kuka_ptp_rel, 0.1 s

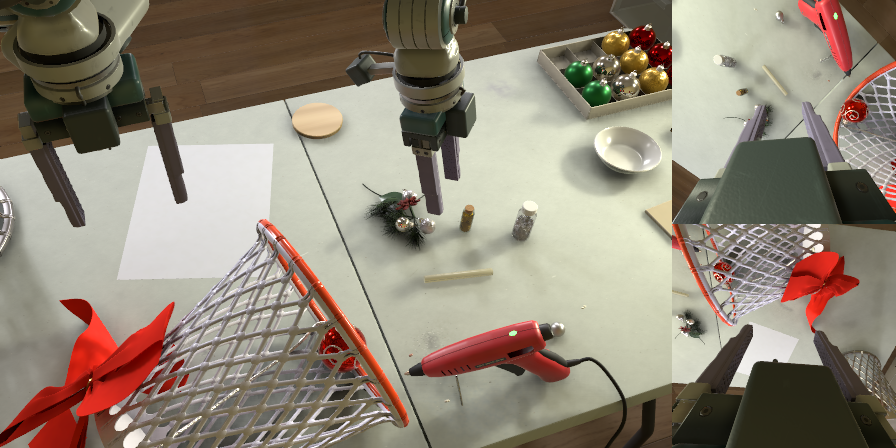R joints 93 0 -84 88 93 -97 88, 292 46 336, 0 0 -100, 0 -100 0, 80. L joints 46 86 -66 119 66 -76 82, 267 383 214, 9 19 -98, 71 -70 -7, 46. Torso joints 641. Camera 716 108 769, -61 19 -77, 31 95 0

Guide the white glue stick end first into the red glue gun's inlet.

L: PTP_REL {A1 -1.14, A2 -0.93, A3 -0.77, A4 -1.12, A5 -2.25, A6 0.71, A7 4.91}
L: GRIP(41.0)
